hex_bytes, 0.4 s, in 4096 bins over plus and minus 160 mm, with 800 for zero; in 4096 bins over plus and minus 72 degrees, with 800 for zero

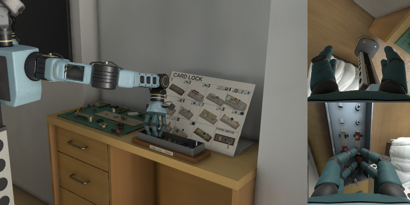R 4 561 1502, -9 93 -37, -62 -34 -71, 4, tips 19 -10 131, 19 10 131, -19 11 131, -19 -11 131. L -744 356 1984, 0 100 0, 98 0 -17, 112, tips 19 66 131, 19 -66 131, -19 -66 131, -19 66 131. Base. Camera 613, 0 27 96, 100 0 0

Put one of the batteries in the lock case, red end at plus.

8047FE804800800800DD48007B280180084D7FF80085F7FF8007A07FF800800800800800800000800800800800800800800800800800800800800800800
